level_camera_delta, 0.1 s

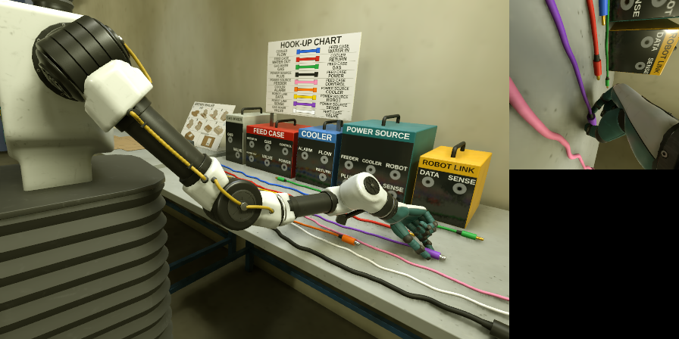R 421 365 609, 54 66 -52, 69 0 72, 12, tips 14 27 125, 15 65 125, 6 44 74, -10 40 66, -21 39 60. Base. Camera 377, 1 28 96, 100 -3 0

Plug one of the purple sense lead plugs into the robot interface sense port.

R499505499500500501501t501500500i500501500m500500500r500500500l500500500
